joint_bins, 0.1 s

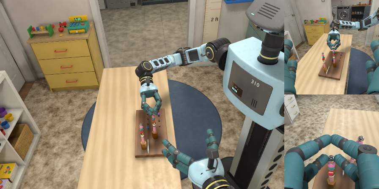R joints -1 56 3 117 115 -65 31, 438 -185 210, 24 89 -38, 97 -26 1, 0, tips 19 -7 130, 19 5 131, -19 11 131, -19 -13 132. L joints 51 36 -12 85 -52 93 -145, 483 155 408, -14 -99 -10, -99 15 -8, 112, tips 19 66 131, 19 -66 131, -19 -66 131, -19 66 131. Torso joints 705. Base. Camera 720 483 943, -26 -71 -66, -91 41 -9

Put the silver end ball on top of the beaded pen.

128 128 128 128 128 128 128 4 128 123 129 128 134 130 128 134 130 128 123 129 128 128 128 128 128 128 128 255 128 128 128 128 128 128 128 128 128 128 128 128 128 128 128 128
